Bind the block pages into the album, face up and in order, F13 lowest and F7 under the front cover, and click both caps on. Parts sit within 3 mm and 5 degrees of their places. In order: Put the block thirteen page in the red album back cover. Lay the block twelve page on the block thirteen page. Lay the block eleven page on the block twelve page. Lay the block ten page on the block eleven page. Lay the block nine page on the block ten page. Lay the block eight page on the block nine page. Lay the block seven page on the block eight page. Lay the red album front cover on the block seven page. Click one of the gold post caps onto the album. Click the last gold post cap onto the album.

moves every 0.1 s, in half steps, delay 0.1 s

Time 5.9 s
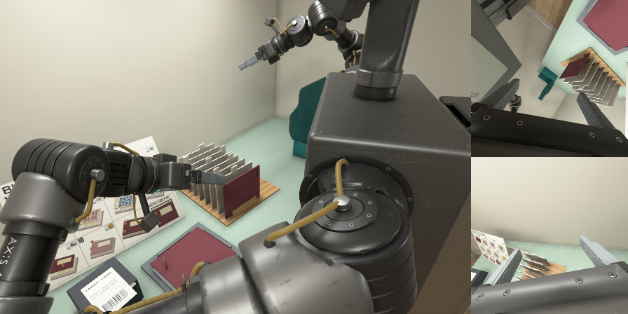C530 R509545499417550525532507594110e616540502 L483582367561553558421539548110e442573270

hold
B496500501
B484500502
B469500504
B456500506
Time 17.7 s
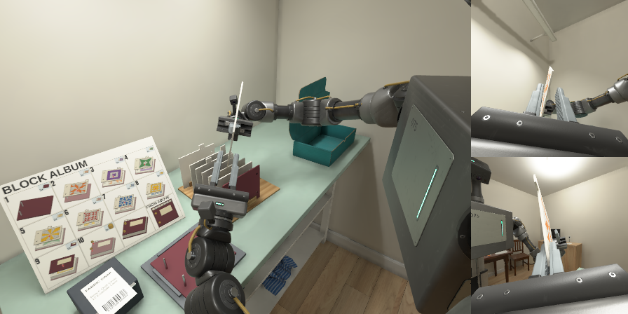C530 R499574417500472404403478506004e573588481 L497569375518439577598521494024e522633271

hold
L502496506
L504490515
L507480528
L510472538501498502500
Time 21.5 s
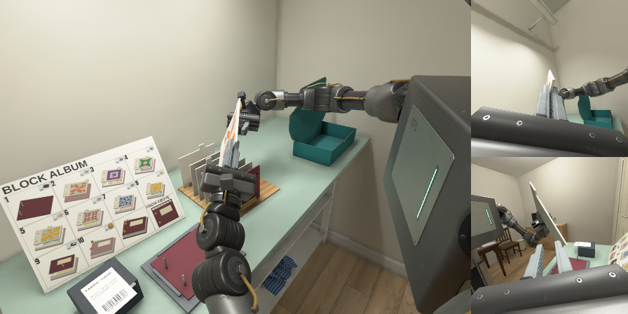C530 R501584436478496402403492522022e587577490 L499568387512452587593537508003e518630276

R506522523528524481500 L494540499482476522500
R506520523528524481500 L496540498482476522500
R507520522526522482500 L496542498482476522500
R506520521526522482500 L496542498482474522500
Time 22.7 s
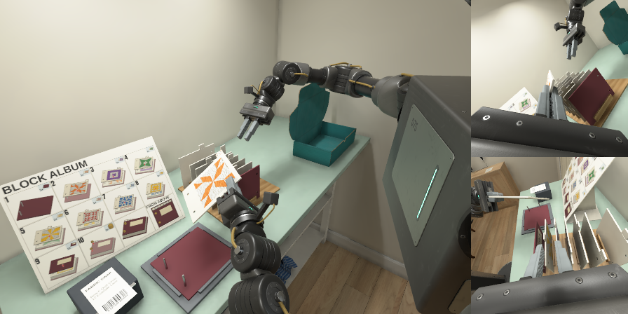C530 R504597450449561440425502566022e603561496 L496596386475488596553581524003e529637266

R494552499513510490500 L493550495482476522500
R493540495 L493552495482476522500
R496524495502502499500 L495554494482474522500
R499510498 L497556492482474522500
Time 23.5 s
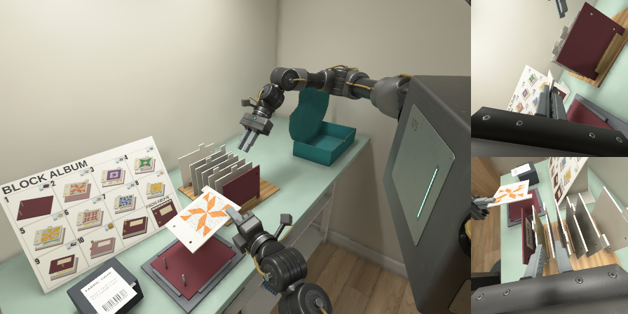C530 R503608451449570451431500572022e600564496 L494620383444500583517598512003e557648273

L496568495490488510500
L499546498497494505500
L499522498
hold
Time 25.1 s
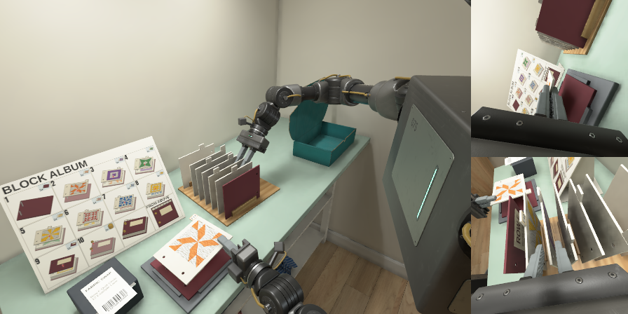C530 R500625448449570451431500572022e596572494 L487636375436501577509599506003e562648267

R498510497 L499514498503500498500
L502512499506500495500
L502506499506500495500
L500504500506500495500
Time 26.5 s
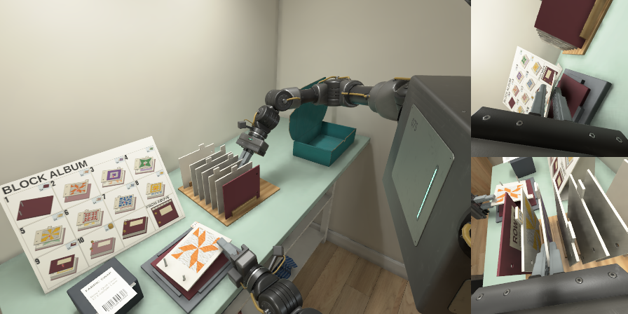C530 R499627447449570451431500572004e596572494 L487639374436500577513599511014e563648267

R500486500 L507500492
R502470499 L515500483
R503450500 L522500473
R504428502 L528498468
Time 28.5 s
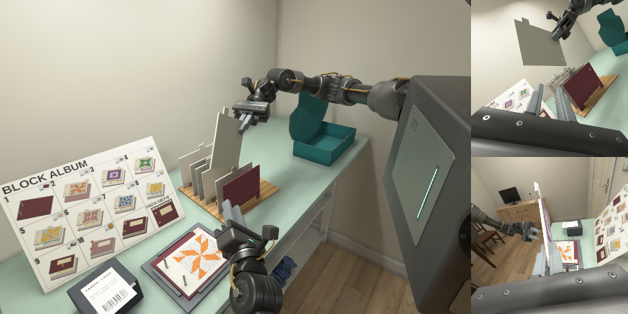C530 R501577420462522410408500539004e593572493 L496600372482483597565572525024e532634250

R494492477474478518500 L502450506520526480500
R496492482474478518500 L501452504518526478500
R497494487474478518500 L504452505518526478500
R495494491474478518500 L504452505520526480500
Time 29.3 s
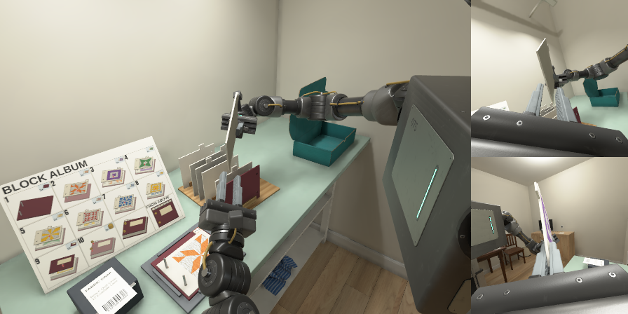C530 R499575416490481402402485512004e580584485 L497582374506460591589544513024e523631257

R498496504485488510500 L502456503518524478500
R500498503492494506500 L502458503518524478500
L501460502518524481500
L501466502515520483500
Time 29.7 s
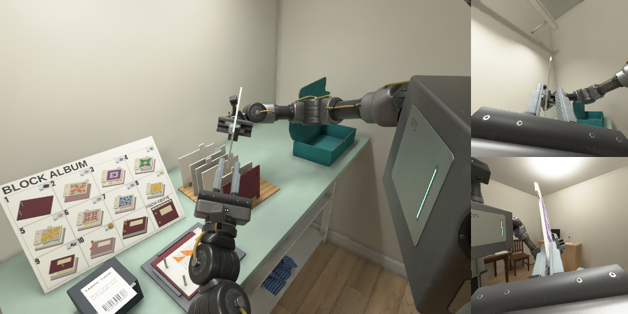C530 R499574417500472404402479506004e574587482 L497573375515446583596528501024e521632265

L500476500511514489500
L502488499508508494500
hold
hold
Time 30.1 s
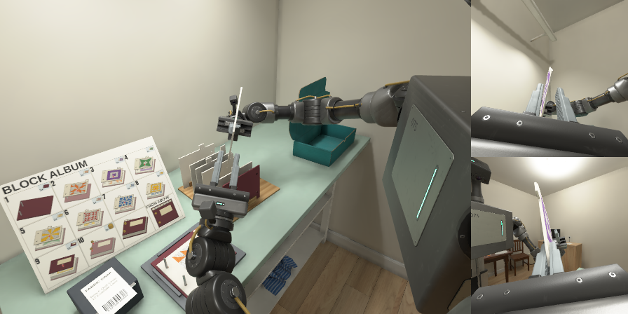C530 R499574417500472404402479506004e574587482 L497569375518439577598521494024e521632270

hold
L501494507
L503488513
L507480528
L508474539
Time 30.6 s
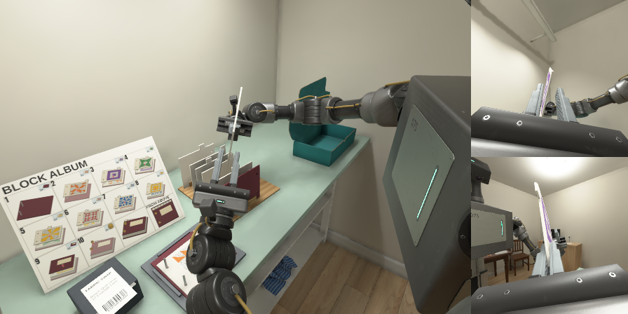C530 R499574417500472404402479506004e574587482 L497568376518439577598521494024e521632272

L509470544
L509470541
L508476529
L504486518
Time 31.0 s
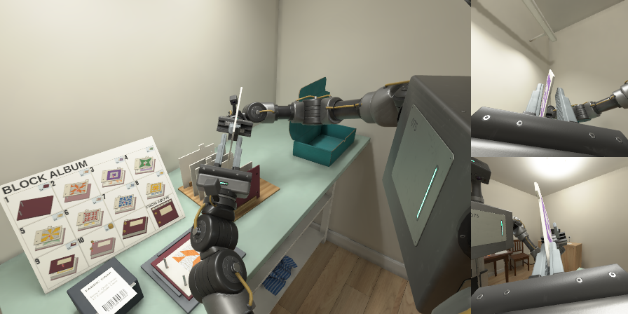C530 R499574417500472404402479506004e574587482 L499561385518439577598521494024e518630282

L501494507
hold
hold
L502500499499500498476
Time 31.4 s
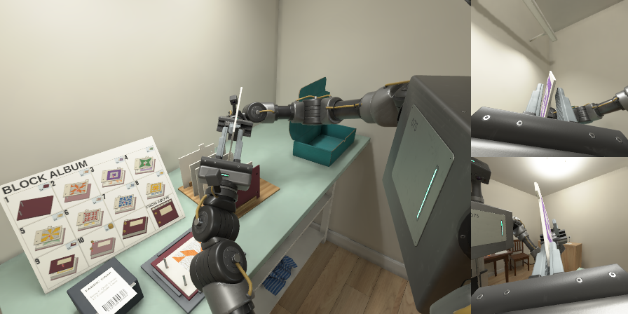C530 R499574417500472404402479506004e574587482 L499560387518439577598521494024e517630283

hold
L500500500
L500500500
hold
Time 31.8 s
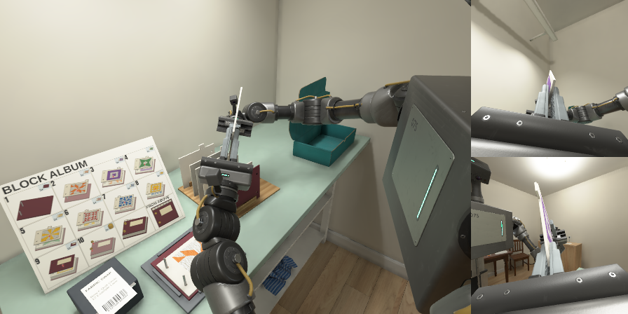C530 R498574417499472404402479507004e574587482 L500560387518439578598521494004e517630282

hold
hold
R502498499500498500500
hold
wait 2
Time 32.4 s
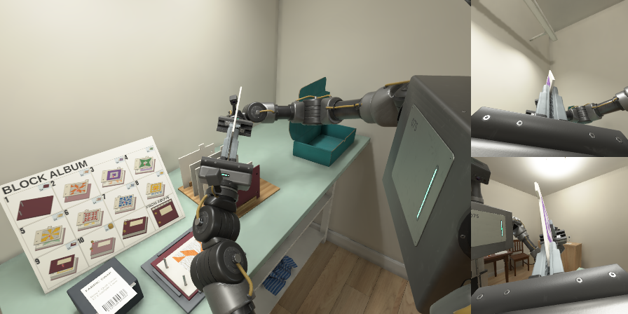C530 R498574417500472404402479507004e574587482 L500560387518439577598521494003e517630282

R502500499498498501518
hold
hold
hold
hold
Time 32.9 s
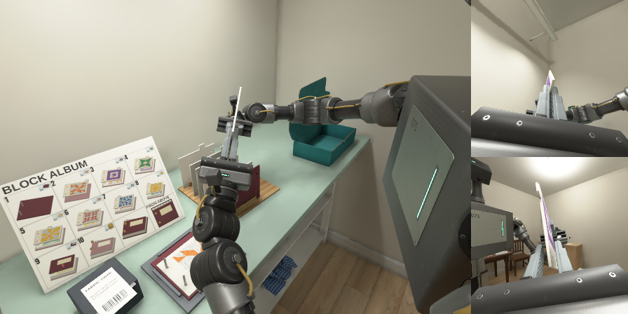C530 R499574417500471404402479506022e574587482 L499560387518439578598521494003e517630282

hold
R499502508
R500506526
R500514546502502499500
R500520561
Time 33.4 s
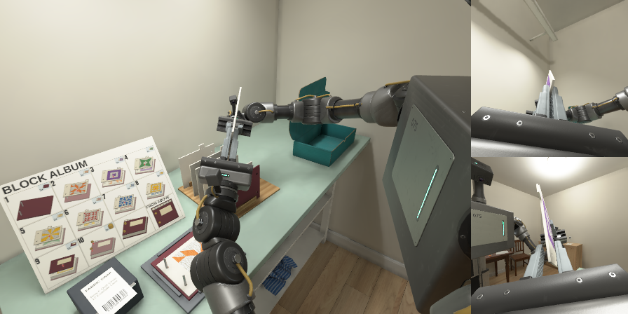C530 R498576422500472404402479506022e574585482 L499560387517439578598521494003e517630282

R498522565506506495500 L501504502498498504500
R494522558515512490500 L500512500495492509500
R491522547522516486500 L499522498490486513500
R491522543525520483500 L499530498485480517500
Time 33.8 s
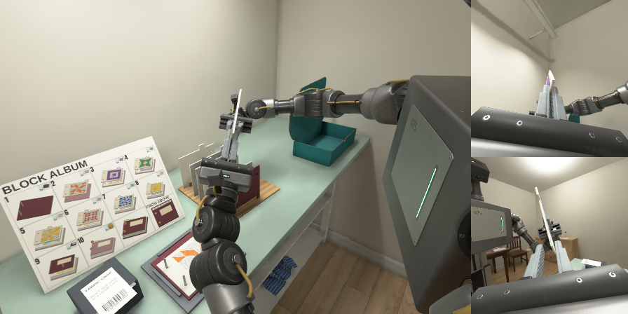C530 R498580433493479403402483511022e576581485 L499562387517442580597525497003e517630281

R492522542526522482500 L497536500483476521500
R492522542526524482500 L497538500482476522500e493492462
R492524539528524481500 L498538501482476522500
R492522539528524481500 L497538500482476522500
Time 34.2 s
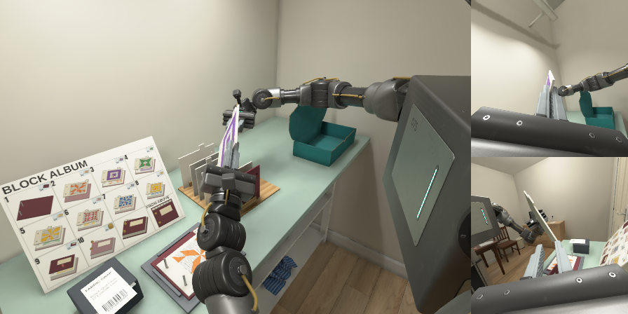C530 R496585442476498403403493524022e583572490 L499569387511455589592539509003e516629275

R494520535528522481500 L496540498482476522500
R494520535528522481500 L496540498480474523500
R494520535528522481500 L494542499480474523500
R494520535528524481500 L496544498480476520500
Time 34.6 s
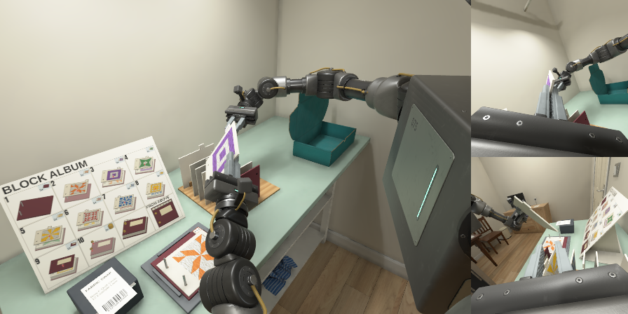C530 R494589450462522410408500539022e588564493 L498578387500468595581555518003e517629269

R496518534526524482500 L496544498483476521500
R496518531526522482500 L495544497482476522500
R496518531528522481500 L495544497482476522500
R496516531528522481500 L495546497482476522500
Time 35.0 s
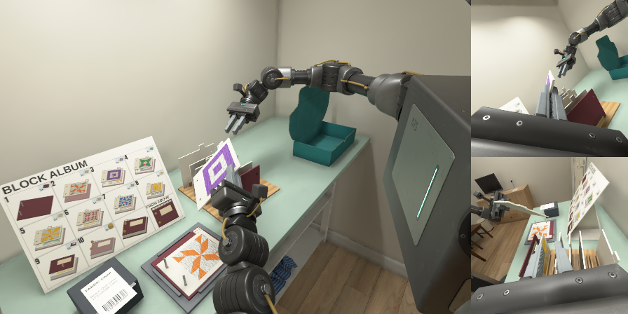C530 R494593457452543424416503554022e592558494 L497587386487480597568570523003e520631266

R496520531528524481500 L495546497482474522500
R496524531528524481500 L495546497482474522500
R496536524525520483500 L496548495482476522500
R491550512519514488500 L496548495482476522500
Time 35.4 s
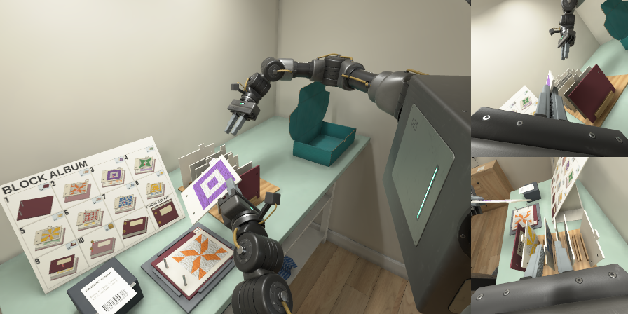C530 R493598464448564443427502568022e593553495 L496597386472490596551583524003e526635265

R487552503512510493500 L493550495483474521500
R490542497506506495500 L492552493483474521500
R496524498 L495554494482474522500
L497556492482474522500
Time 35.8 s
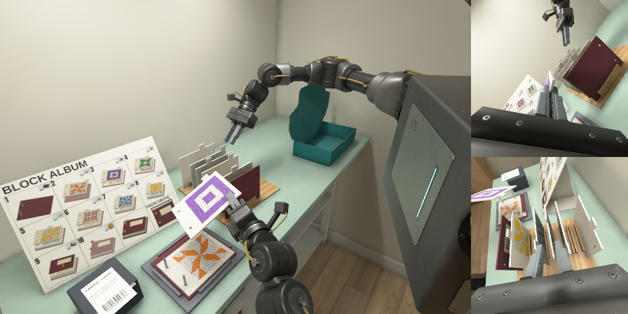C530 R491607464449570451431500572022e590554494 L494608384457496590534592520003e538641267

L495562491482474522500
L495570491482476522500
L497576492483478521500
L497580492487482515500
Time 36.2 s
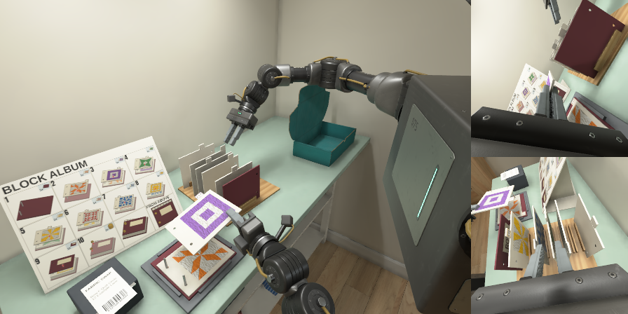C530 R491608464449570451431500572022e590555494 L494623383441500580514598510003e558648272

L498568494490488510500
L499544496
L500522500498498501500
L500510500500498500500
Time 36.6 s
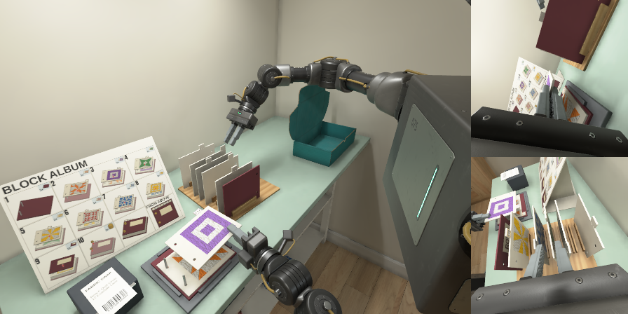C530 R491608464449570451431500572022e590555494 L493634382436501577509599507003e564648272

L500500500
hold
hold
R499506498 L494500492
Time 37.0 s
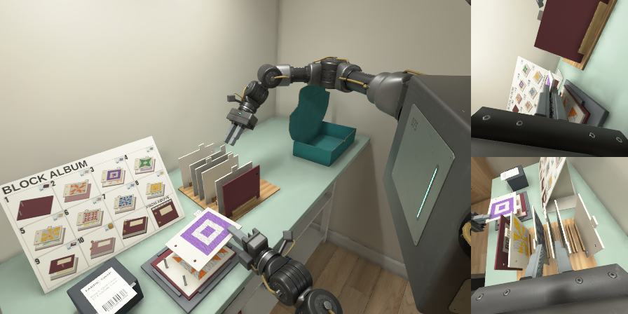C530 R491608464449570451431500572022e590555494 L493634382436500577509599507003e564648273

R496516495 L486500485
R495530494 L477500474
R491540492 L473500468
R490548490 L477502470
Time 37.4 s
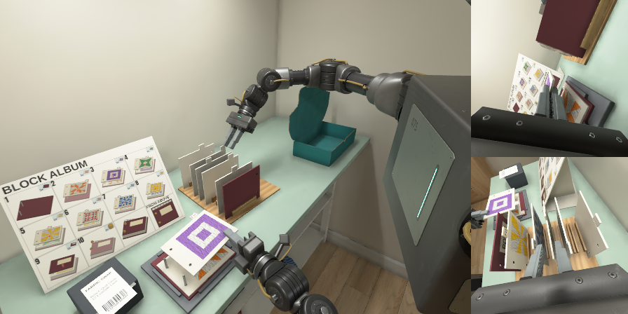C530 R490612463449570451431500572022e589556494 L490634378436500577509599507003e562648270

R490550490 L483502478
R491550492 L490506487498500501500
R491546492 L496510495
R495534494500498500500 L500514500
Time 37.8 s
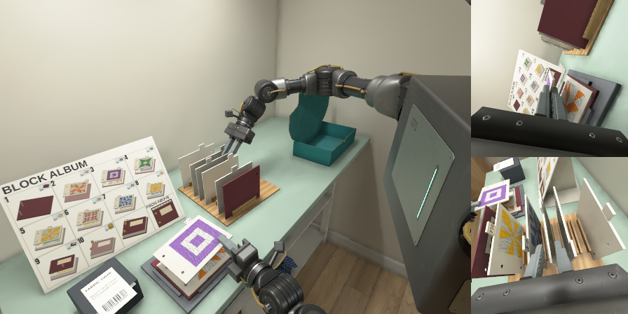C530 R488624461449570451431500572022e586562492 L487635374436501577508599506003e559647265

R496520495 L500516500
R499510498 L500514500503500498500
L502510499505500493500
L502506499505500493500
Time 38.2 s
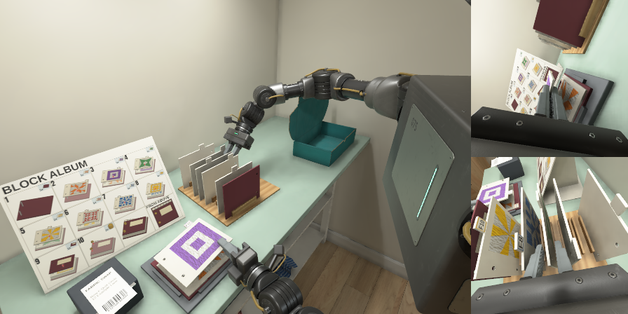C530 R487627461449570450430500572022e585564492 L487638374436501577510599508003e560647265

L499504498506500495500
hold
L500502500
hold
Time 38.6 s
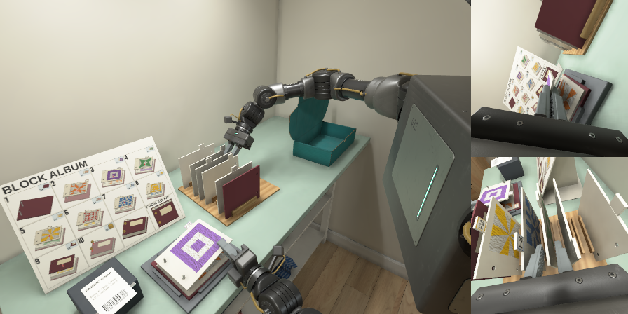C530 R487627461449570450430500572022e585564492 L487639374436500577513599511003e560647265

hold
hold
R500500500500500500478 L500500500500500500511
hold
hold
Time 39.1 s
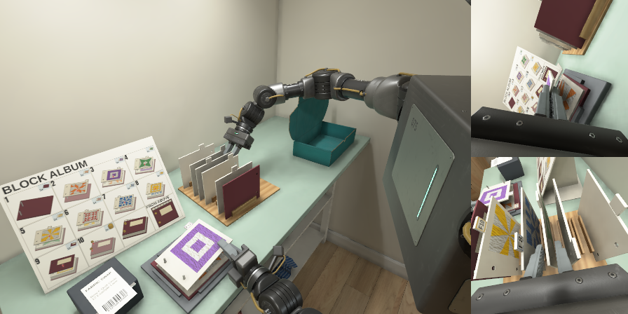C530 R487627461449570450430500572018e585564492 L487639374436500577513599511015e560647265

hold
hold
hold
R500494497 L502498496
R500486497 L507498492
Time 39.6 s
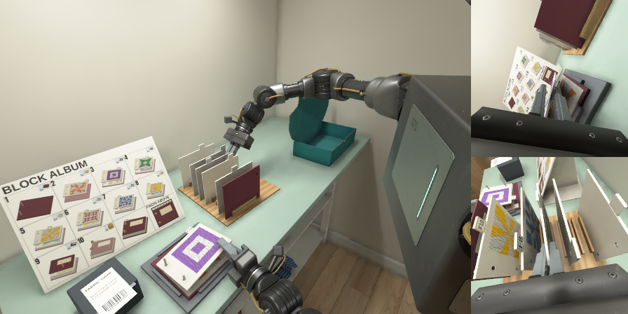C530 R487627461449570450430500572004e585564492 L487639374436500577513599511014e560647265

R500470500 L515500483
R503450500500500500500 L522500473
R504426502 L527498466
R507408505 L528498465
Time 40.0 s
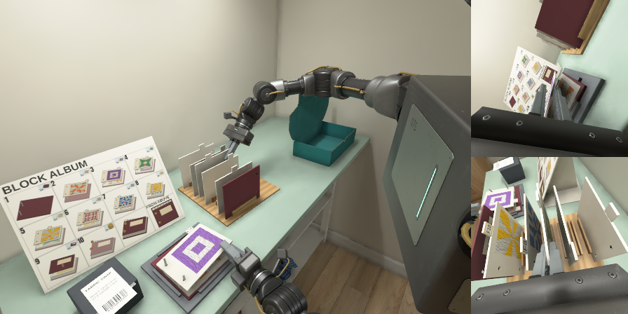C530 R487621461449570450430500572004e585561492 L489639371436500577513599511015e563647262

R509398508 L523492474503504498500
R511392507 L515478486505508493500
R510390500498498501500 L506460498510514490500
R512392486495494504500 L502444509515518483500
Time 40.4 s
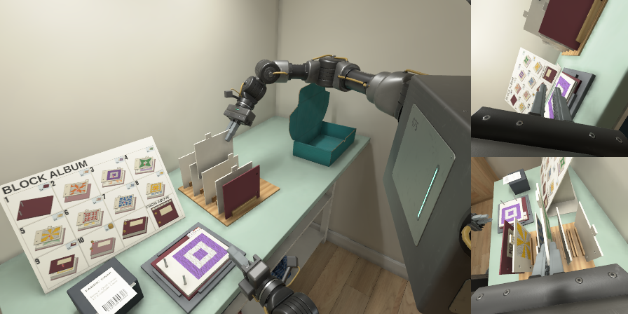C530 R489600462449570451430500572004e588552493 L494637366438500578515598512014e565646255

R513410462488490507500 L500436513518522481500
R513434436480484513500 L503432513520526480500
R511462420475480517500e519518508 L503436513518526478500
R510482416474478518500 L501438512518526478500
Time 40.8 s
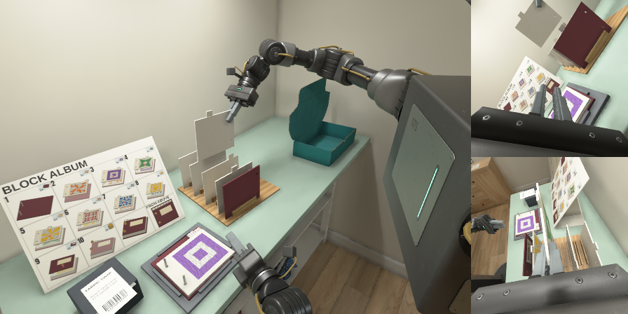C530 R492580453449561440425502566004e591548494 L495622368452497588532592521014e550641250

R510492419472476519500 L501440512520526480510
R509494427472476519500 L503444510518526478500
R508494433472476519500 L503444508518526478500
R507494438472478519500 L503444508520526480500
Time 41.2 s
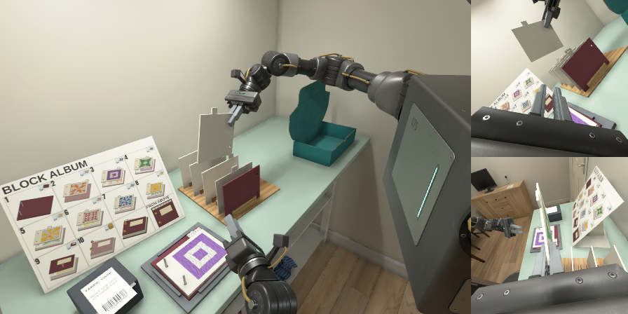C530 R494578437454542422415502552004e592556494 L495610371468491594551583525021e537636249

R508494445472478519500 L503446508520526480500
R509494453472478519500 L503448508518526478500
R508494458472476519500 L503450508518526478500
R509494463472476519500 L502450506520526480500
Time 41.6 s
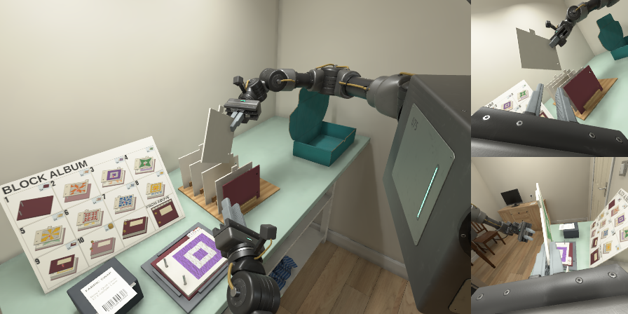C530 R495577427462522410408499539004e590563494 L496600372481483597565572525024e530633249

R508494468472478519500 L502452506520526480500
R507494474472478517500 L502452506520526480500
R507494479474478518500 L504452505520526480500
R506494482474478518500 L502452503520526480500
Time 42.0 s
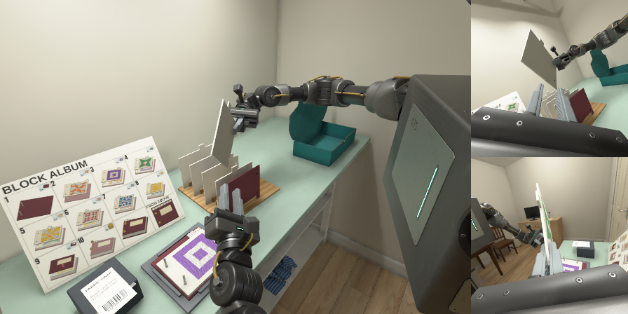C530 R497575419478497402403492522004e583574490 L496589373498469595581555520024e523630254

R506494488474478518500 L502456503518526478500
R504492492474478518500 L502454503518526478500
R505494496478482514500 L501456502518524478500
R503496498485488510500 L501456502520524480500
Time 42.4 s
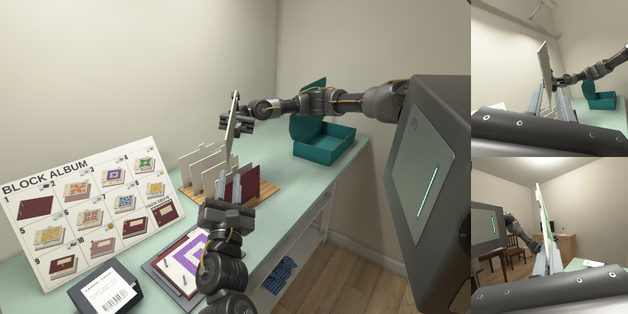C530 R498574417495477403402482509004e576582484 L497579374509456590591539510024e521630259

R503500500491492505500 L501458502520524480500
R503498500495496504500 L501460502518524481500
L501468502515520483500
L501476502511514489500
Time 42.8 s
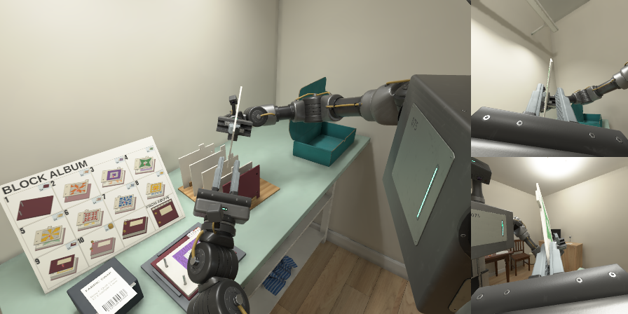C530 R499574417501471404403479506004e575585483 L497571375517443581597525498024e520631267

L502486499507508492500
hold
L502500499500500500500
L500500500
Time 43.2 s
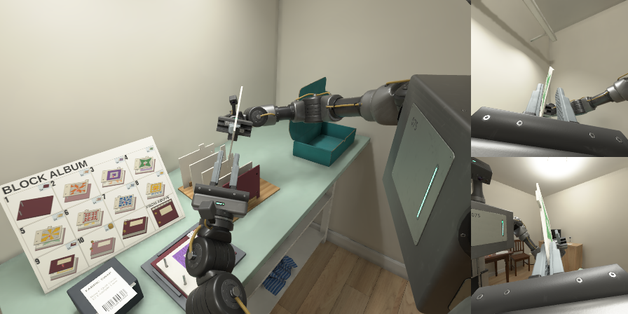C530 R499574417501471404402479506004e575585483 L497569375518439578598521494024e520631269

hold
R500500500
L502494506
L504488515
L508480527
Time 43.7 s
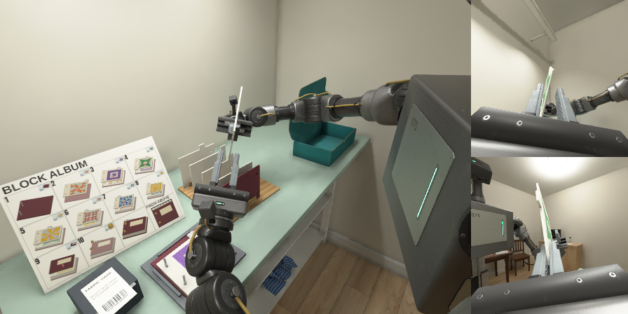C530 R499574417501472404402479506004e575585483 L497568375518440578598521494024e519631270

R500500500 L510472538e483492534
L511468543
L509468541501498502500
L508476529
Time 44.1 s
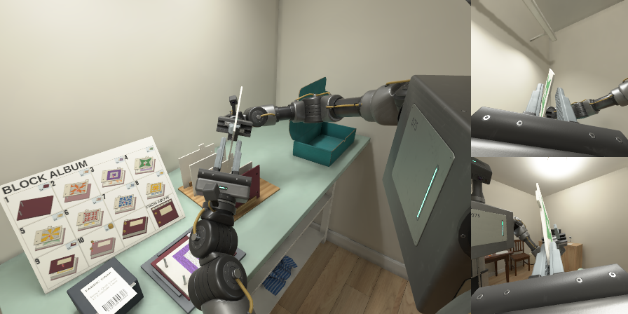C530 R498574417501471404402479506004e575585483 L499563382518439578598521494024e517629276

L506486518
L502494506
hold
L500498500
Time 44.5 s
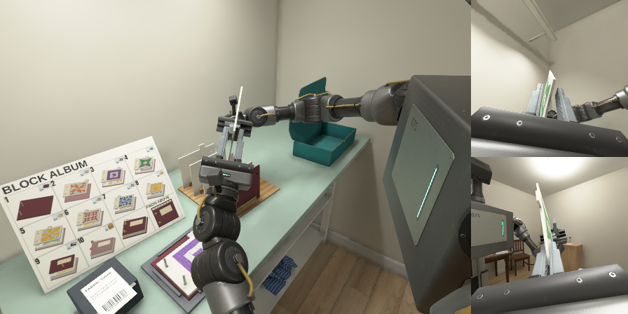C530 R499574417501471404402479506004e575585483 L500560387518439577597522495024e515628280

L500500500500500500476
hold
hold
hold
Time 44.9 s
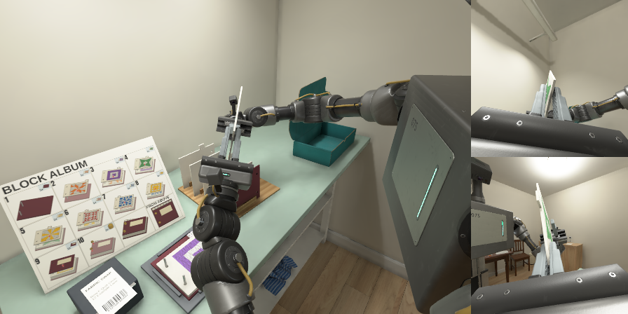C530 R498574417500471404403479506004e575585483 L500560387518439577597522495004e515628281

hold
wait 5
R502500499500500500518
hold
hold
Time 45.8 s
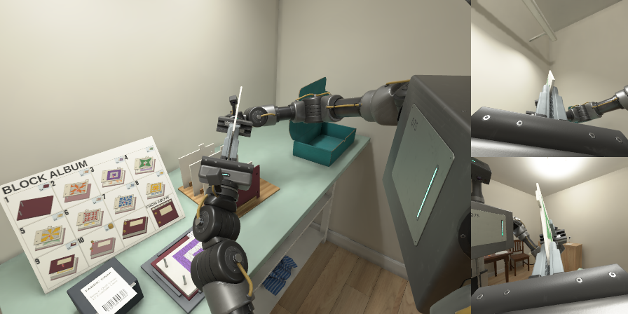C530 R498574417500471404403479506005e575585483 L500560387518439577597522494003e515628281

hold
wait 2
R500502510
R500506526
R500512546502500499500
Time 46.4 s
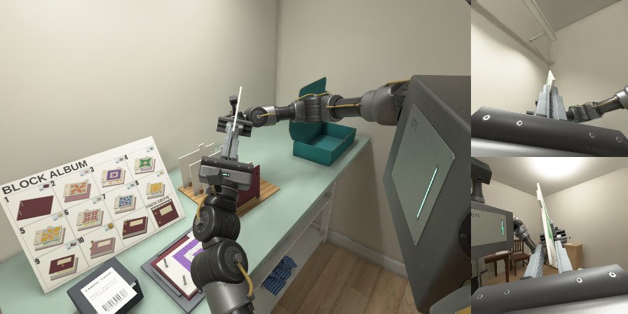C530 R499574418500471404402479506022e575585483 L500560387518439577597522495003e515628280

R501520560503502498500
R506522556506506495500 L500504500497498502500
R511522540514512492500 L500512500495492507500
R514522525520516487500 L500520500490486513500
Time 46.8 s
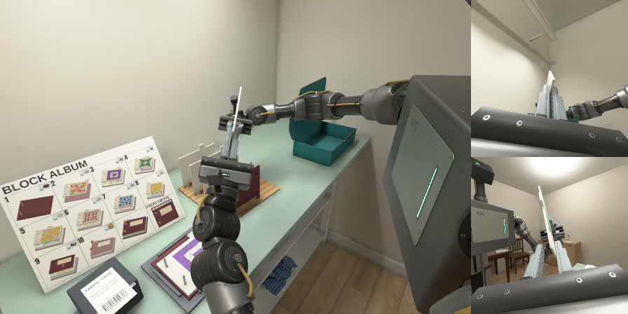C530 R499579429497475403402481508022e579581486 L500560387517441578597523496003e515628279

R516522518525520483500 L500530500485480517500
R517522515526522482500 L497536500483478521500
R516524518528524481500 L497540500482476522500
R515524519528524481500 L496540501480476523500
